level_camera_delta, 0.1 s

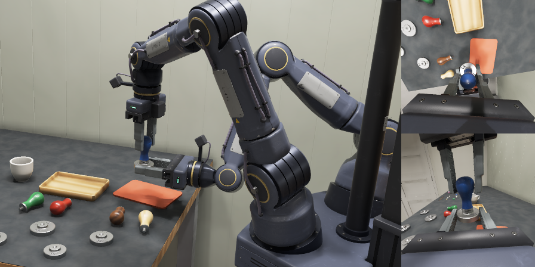R -107 571 1378, -97 0 23, 23 0 97, 50. L -106 509 1377, 0 100 0, 48 0 88, 41. Camera 684, 2 33 95, 100 -7 0

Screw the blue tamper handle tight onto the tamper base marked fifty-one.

R500499500500500500492 L501500500500436500500
